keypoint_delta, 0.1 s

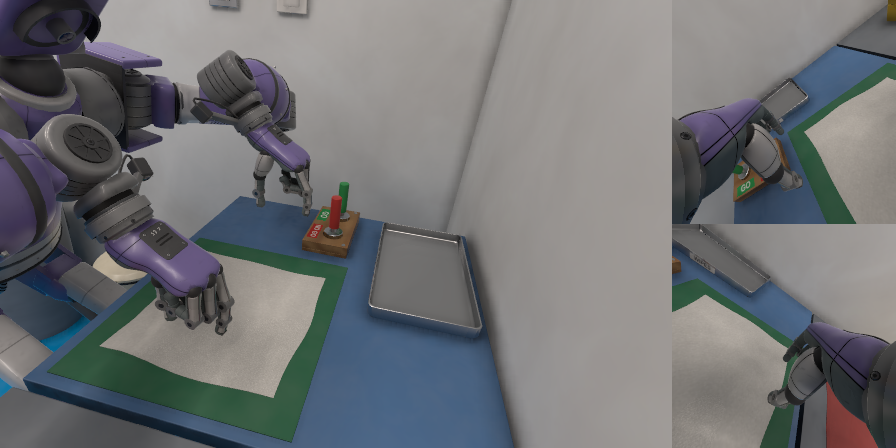R -149 326 317, 0 100 0, 97 0 -25, 35, tips 15 12 125, 15 82 126, 6 43 73, -10 40 64. L -69 271 548, 1 100 0, -97 1 25, 48, tips 15 -3 124, 15 -88 126, 6 -44 74, -10 -40 67. Base. Camera 397, 4 48 87, 100 -9 0

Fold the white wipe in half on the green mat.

R500519505490500502511501497t500493500i500507500m500500502r500500502 L478536468503500498494501501t500496501i499502500m500500500r500499500 B500500500
